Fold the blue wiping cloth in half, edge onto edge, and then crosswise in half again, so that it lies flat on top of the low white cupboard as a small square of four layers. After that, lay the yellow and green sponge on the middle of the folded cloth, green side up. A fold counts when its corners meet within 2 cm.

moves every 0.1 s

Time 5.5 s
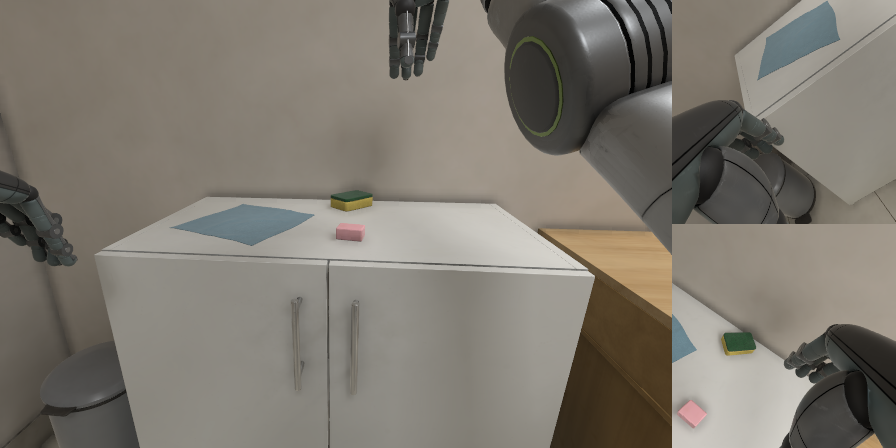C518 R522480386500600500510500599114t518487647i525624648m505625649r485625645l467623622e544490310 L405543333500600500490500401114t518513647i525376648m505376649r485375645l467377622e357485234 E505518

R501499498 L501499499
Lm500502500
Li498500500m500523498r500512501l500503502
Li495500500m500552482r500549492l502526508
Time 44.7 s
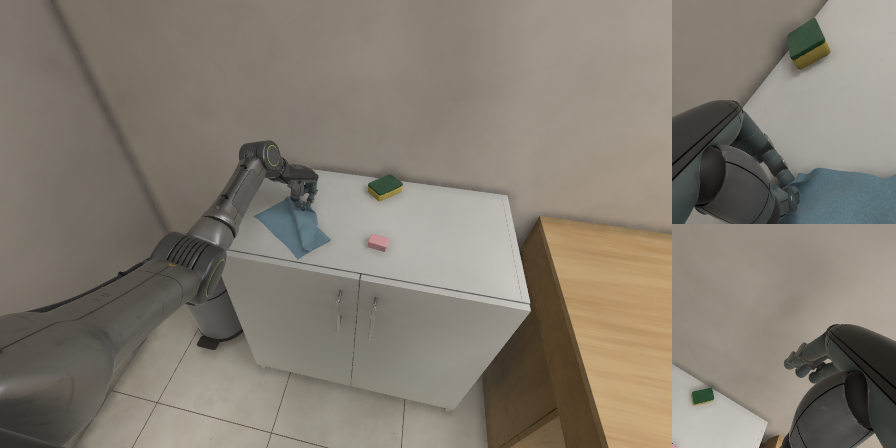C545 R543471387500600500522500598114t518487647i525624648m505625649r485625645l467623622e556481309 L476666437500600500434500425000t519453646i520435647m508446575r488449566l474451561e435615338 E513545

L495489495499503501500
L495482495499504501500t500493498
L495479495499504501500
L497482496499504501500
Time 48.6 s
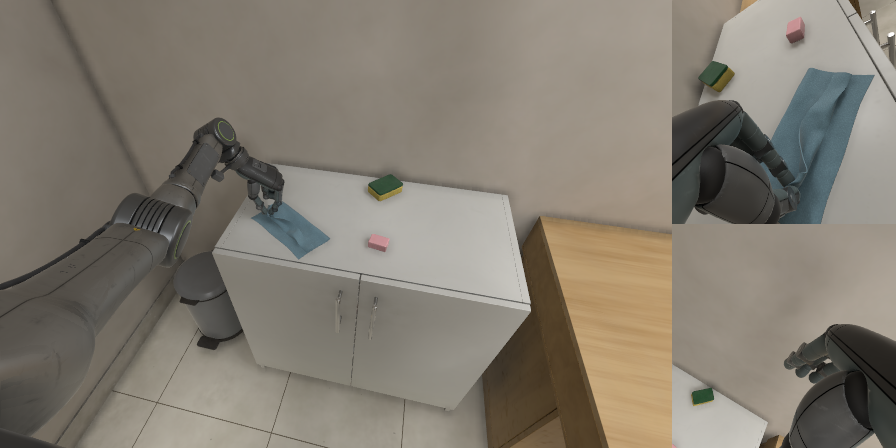C545 R544471387500600500522500598114t518487647i525624648m505625649r485625645l467623622e556481309 L450662427491600499401491490000t519452646i520435648m508446575r488449566l474451561e423600346 E513545

L495499496
L495500496t500495499i501506499m499500502r500501502l501501502
Lt500502500i500499500m499501504r500501505l501501504
L498500497t499507501i499493501m499502511r500504508l501503507
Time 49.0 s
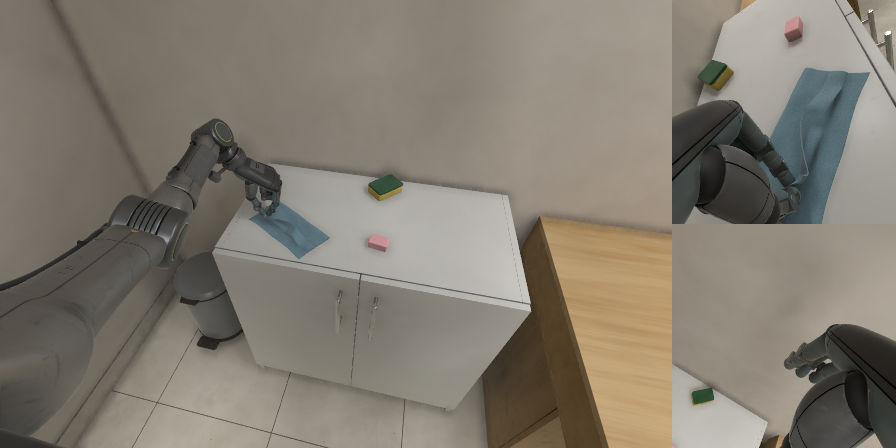C545 R544471387500600500522500598114t518487647i525624648m505625649r485625645l467623622e556481309 L449662426491600499401491490000t518454647i520435648m507447578r488450570l475452564e422600345 E513545

Lt500508501i499492501m500501506r500502509l501502507
L500499497t500506501l500501505
Lt500503501m500500503r500500503l500500502
Lt500503500i499497500m500500503l500500501
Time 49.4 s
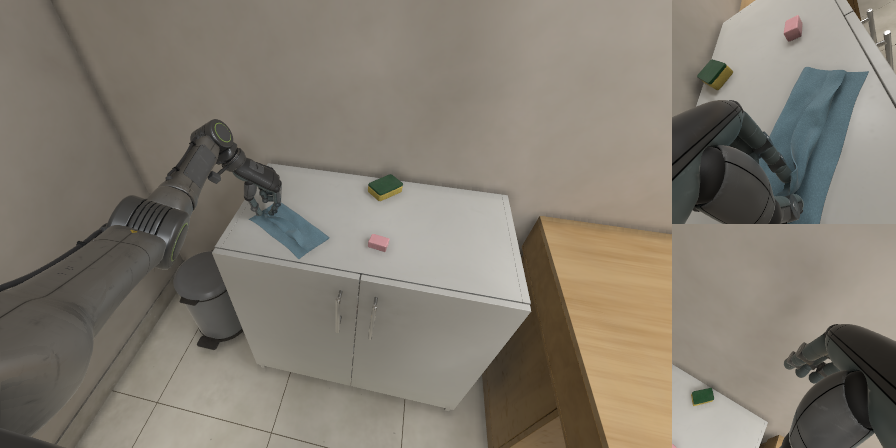C545 R544471387500600500522500598114t518487647i525624648m505625649r485625645l467623622e556481309 L448662426491600499401491490006t518461648i519428649m507448585r488452578l475454570e421600345 E513545

Lt500502500i499498500m500500503r500500501
L503496498500502502500t500504500i499496500m500500502l500500501
L505493498500503505500t500502500i500498500
L509489498501506508500t500505500i500495500m500500501
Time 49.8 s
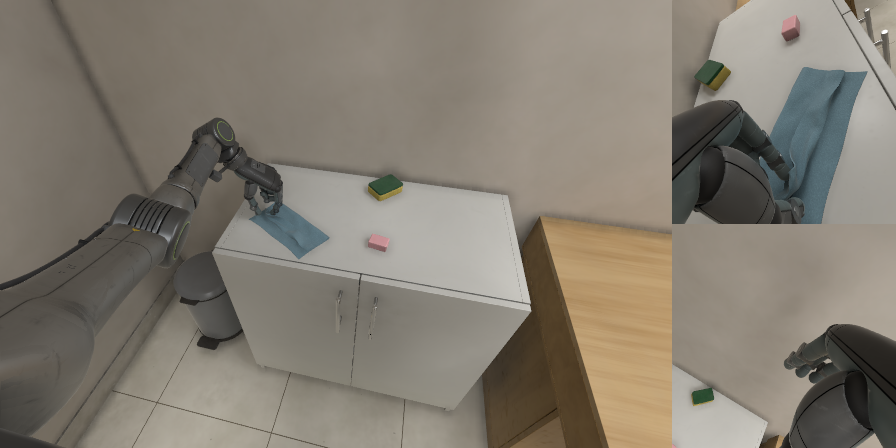C545 R544471387500600500522500598114t518487647i525624648m505625649r485625645l467623622e557481309 L449662426488599499401488492011t518465648i518424649m507448588r488452579l474454571e422600346 E513545

L511485497501508511500t500502500i500498500
L513483497500510513500t500504500i499495500
L513482497500510514500t500503500
L511485497500509512500
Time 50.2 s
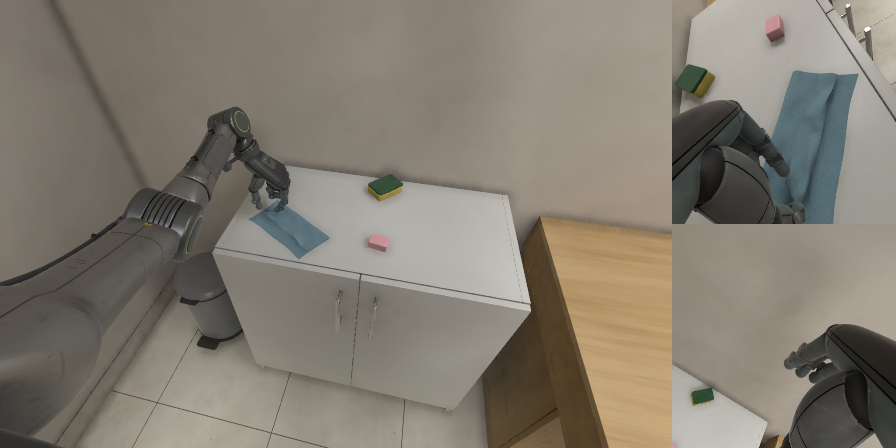C545 R544471387500600500522500598114t518487647i525624648m505625649r485625645l467623622e556481309 L452657426475597501403475502017t518469648i518419649m508448588r488452579l474454571e428598347 E513545

L508489497500507509500i500499500
L505492498
hold
hold
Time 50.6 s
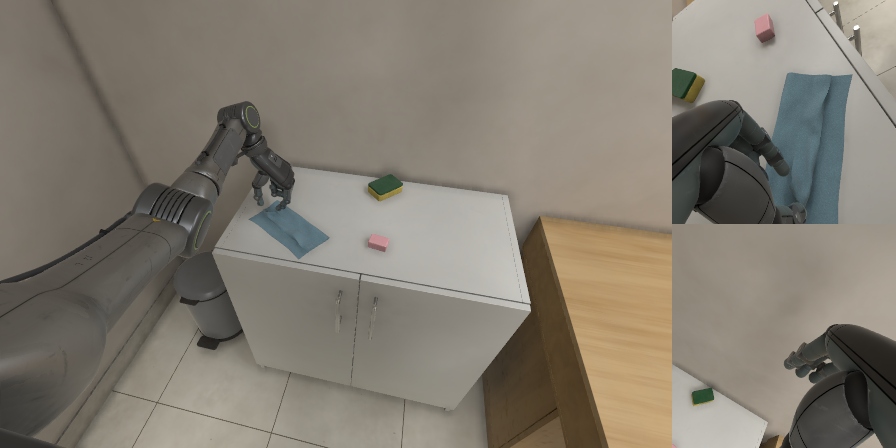C545 R543471387500600500522500598114t518487647i525624648m505625649r485625645l467623622e556481309 L453655426470595502405470506018t518470648i518419649m508448588r488452579l474454571e432596348 E513545

hold
hold
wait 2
L497499501500496500500
L492500506500492501500
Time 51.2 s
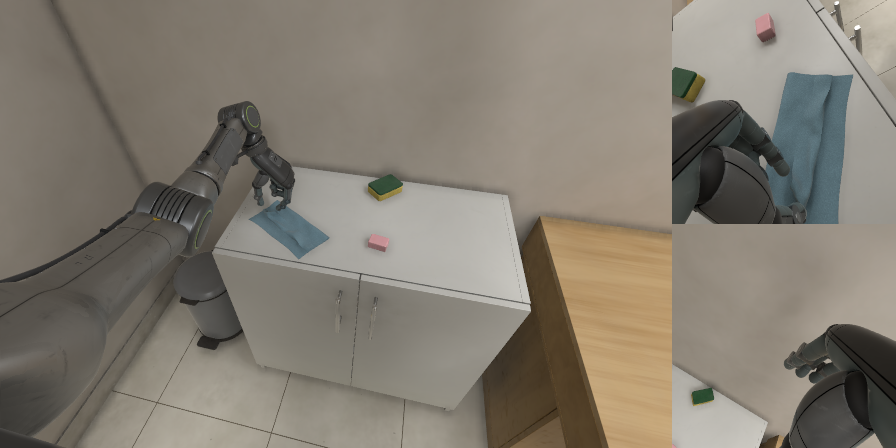C545 R544471387500600500522500598114t518487647i525624648m505625649r485625645l467623622e556481309 L453655426470595502405469505018t518470648i518419649m508448588r488452579l474454571e432596349 E513545

L487503512500488501500
L484506515500485501500
L486512511500488500500
L489515506501492500500
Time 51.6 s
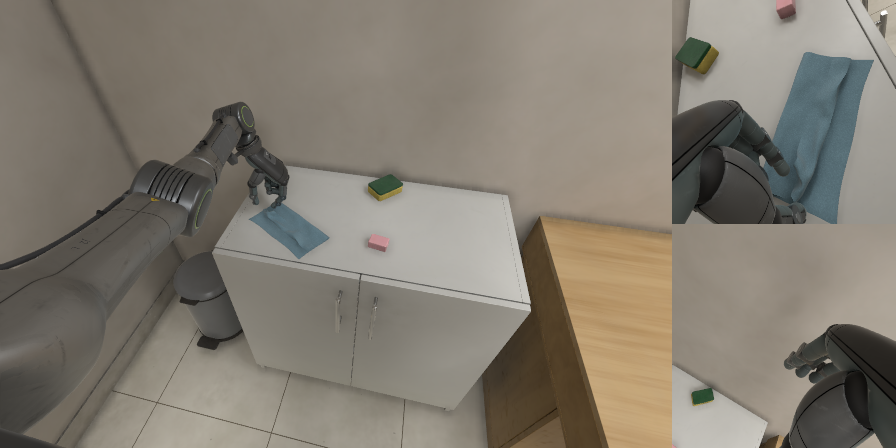C545 R544471387500600500522500598114t518487647i525624648m505625649r485625645l467623622e556481309 L448658431469595496405469492018t518470648i518419649m508448588r488452579l474454571e433588352 E513545

L490515498501496500500
L488511493
L485506488
L483502485
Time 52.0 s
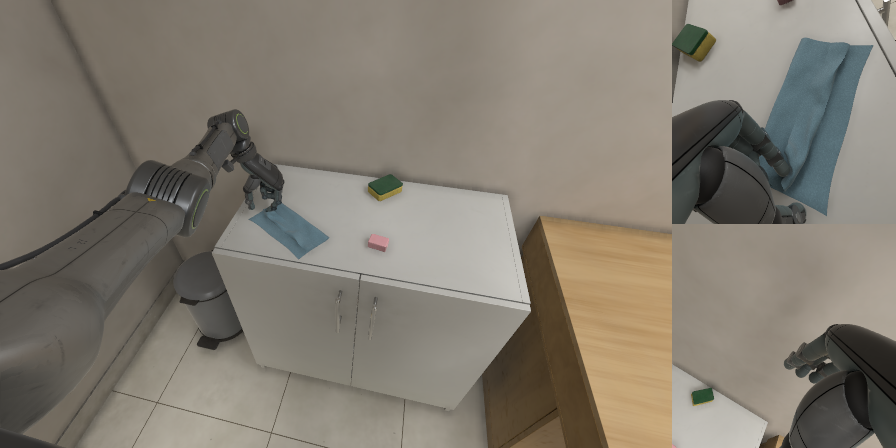C545 R544471387500600500522500598114t518487647i525624648m505625649r485625645l467623622e556481309 L445662431469595496406469489018t518470648i518419649m508448588r488452579l474454571e432588352 E513545

L482500483
L482499483
L483497484
L485495486
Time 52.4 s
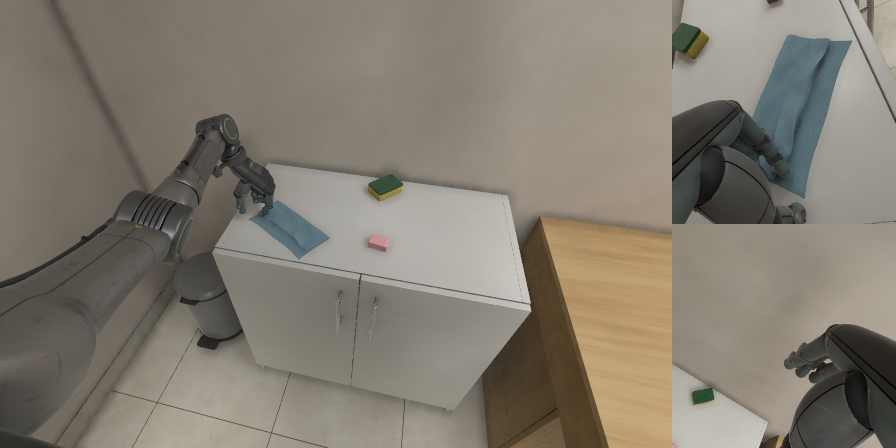C545 R544471387500600500522500598114t518487647i525624648m505625649r485625645l467623622e556481309 L438662426469595497406469489018t518470648i518419649m508448588r488452579l474454571e424599346 E513545

L490489488
L497482490
L509480493
L522481496
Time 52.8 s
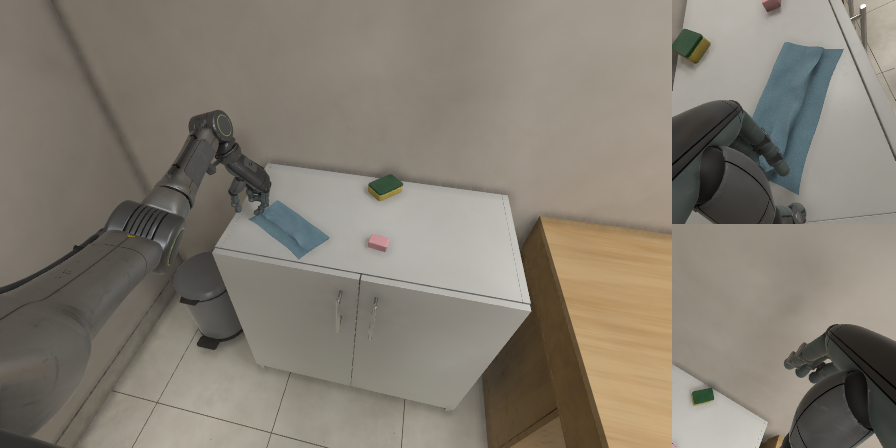C545 R544471387500600500522500598114t518487647i525624648m505625649r485625645l467623622e557481309 L438658424469595497405469489018t518470648i518419649m508448588r488452579l474454571e420602344 E513545

L534485497
L541489498
L540492499
L533494499
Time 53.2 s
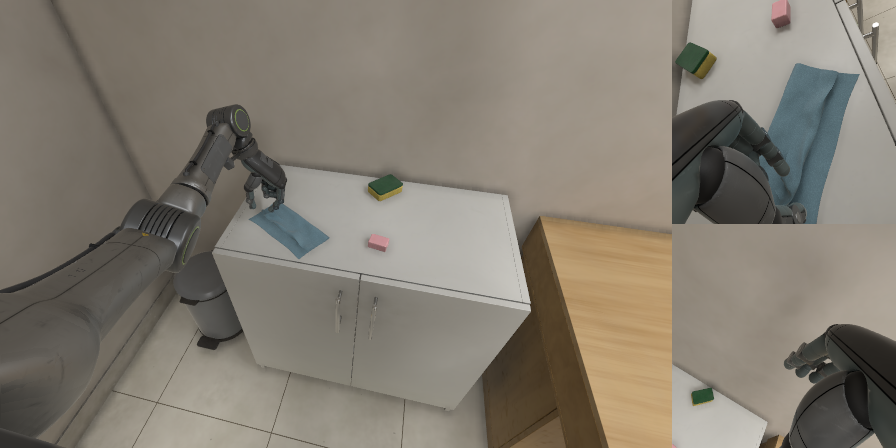C545 R544471387500600500522500598114t518487647i525624648m505625649r485625645l467623622e556481309 L449655424469595497406469489018t518470648i518419649m508448588r488452579l474454571e426602345 E513545

L522496499
L511497498
hold
hold
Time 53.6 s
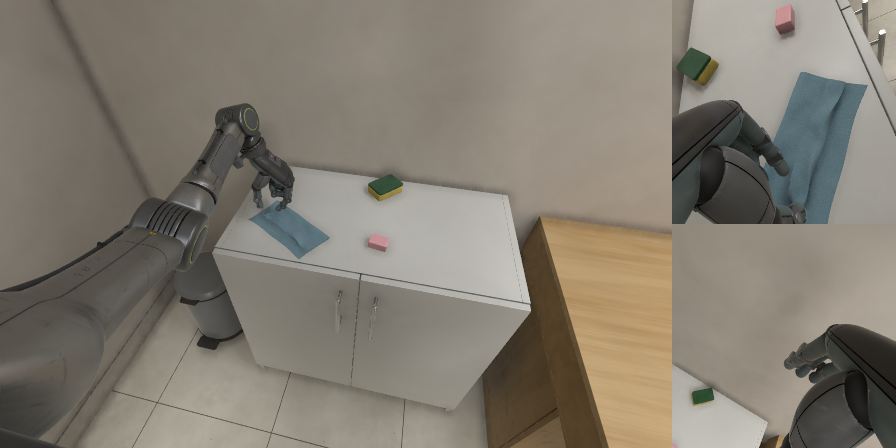C545 R543471387500600500522500598114t518487647i525624648m505625649r485625645l467623622e556481309 L453654424469595496406469489018t518470648i518419649m508448588r488452579l474454571e429602345 E513545

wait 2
L500498499500497500500t500503500i500497500
L499498499500493500500t500502500i500498500
L497498500500487500500t500505500i500495500
L496497500500481500500t500502500i499498500
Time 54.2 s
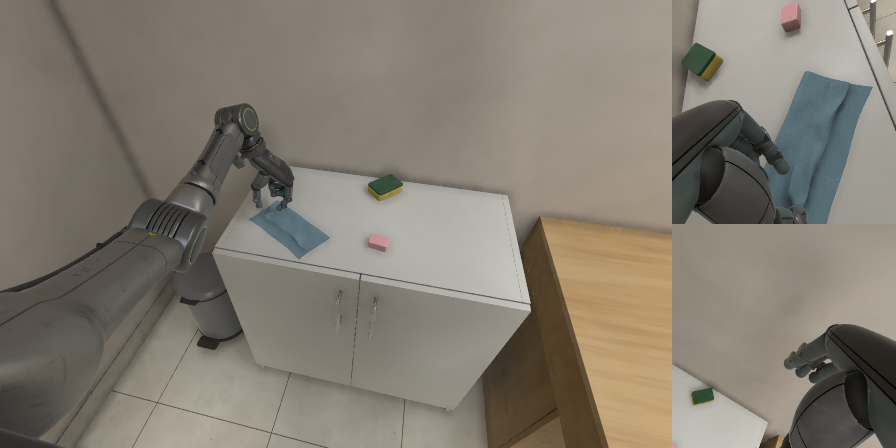C545 R544471387500600500522500598114t518487647i525624648m505625649r485625645l467623622e556481309 L453654424470595494406469484022t518472648i518416649m508448588r488452579l474454571e429602345 E513545

L495497500501477500500t500505500i499496500
L494498500501475500500t500502500i500498500
L494498501501474500500t500505500i500495500
L494497501500474499500t500501500i500499500
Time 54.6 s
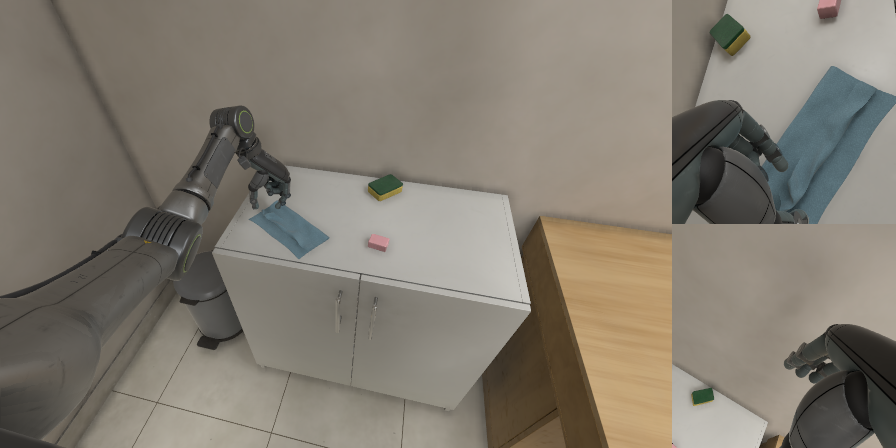C545 R544471387500600500522500598114t518487647i525624648m505625649r485625645l467623622e556481309 L451654424471595488412469463028t517476648i518413649m508448588r488452579l474454571e426606343 E513545

L494497501500474499500t501504500i500496500
L493497501501474500500t500502500i500499500
L494497501501474500500t500505500i500495500
L493498500501473500500t500501500i500499500
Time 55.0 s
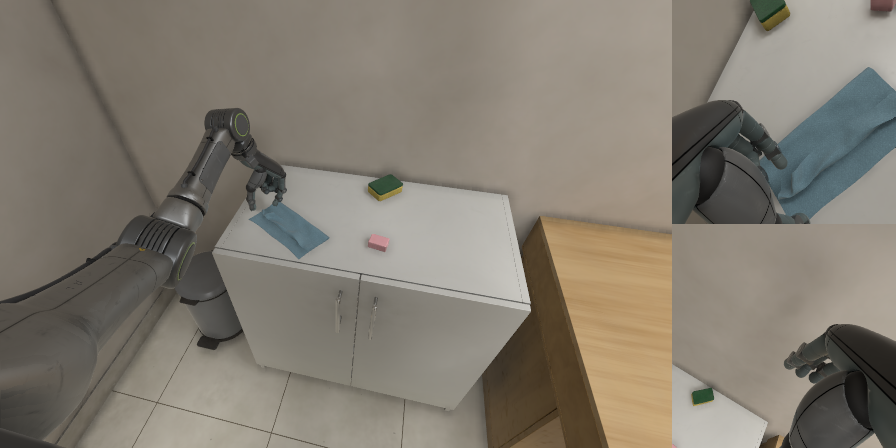C545 R544471387500600500522500598114t518487647i525624648m505625649r485625645l467623622e556481309 L449654425477595480428470437034t518480648i518409649m508448588r488452579l474454571e423608341 E513545

L494498501501474500500t500504500i500496500
L494497501501475500500t500506500i500494500
L496498500500480500500t500506500i500494500
L497498499500485500500
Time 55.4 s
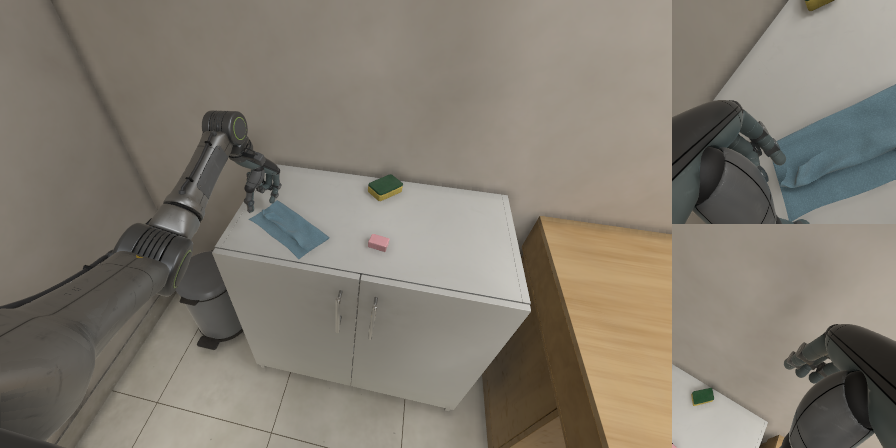C545 R544471387500600500522500598114t518487647i525624648m505625649r485625645l467623622e556481309 L447653425484596475448470420043t517486648i518402649m507448588r488452579l474454571e421611339 E513545

L498498499500491500500
hold
hold
hold
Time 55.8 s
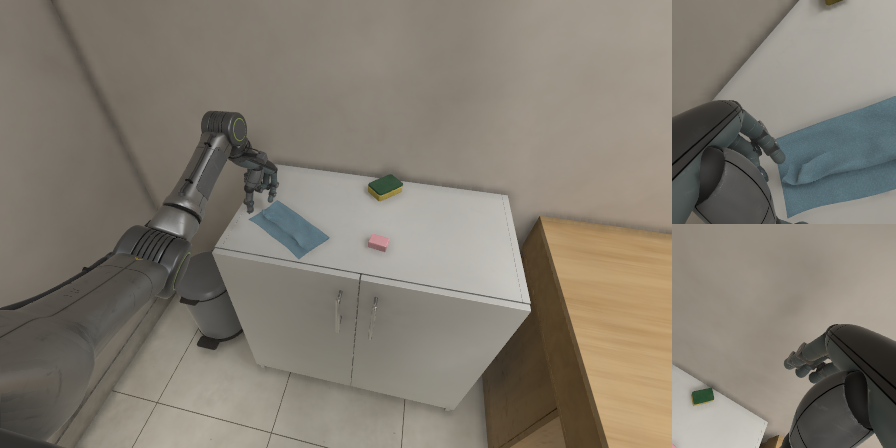C545 R544471387500600500522500598114t518487647i525624648m505625649r485625645l467623622e556481309 L447653425486596474454470416045t517487648i518401649m507448588r488452579l474454571e421611339 E513545

hold
L505502498
L509506497
L514512497
L517515496
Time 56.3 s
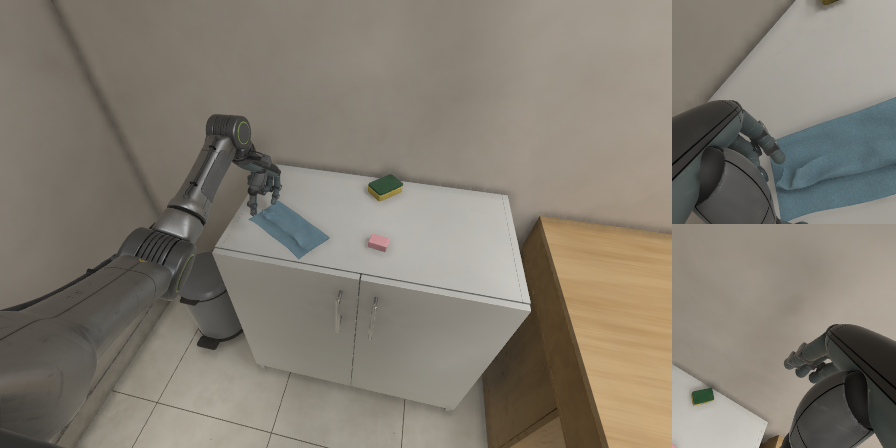C545 R544471387500600500522500598114t518487647i525624648m505625649r485625645l467623622e556481309 L450656425486595474454470416045t517487648i518401649m507448588r488452579l474454571e423612338 E513545

L514516496501499500500
L510516495
L503512493
L497508490500500500500
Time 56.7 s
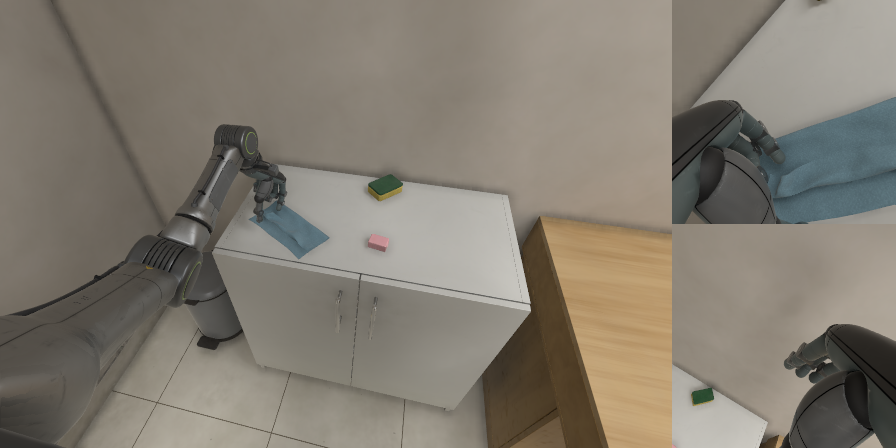C545 R544471387500600500522500598114t518487647i525624648m505625649r485625645l467623622e556481309 L452661424486596474455471416045t517487648i518401649m507448588r488452579l474454571e425615336 E513545

L493504488
L490501486
L488500485
L488499484
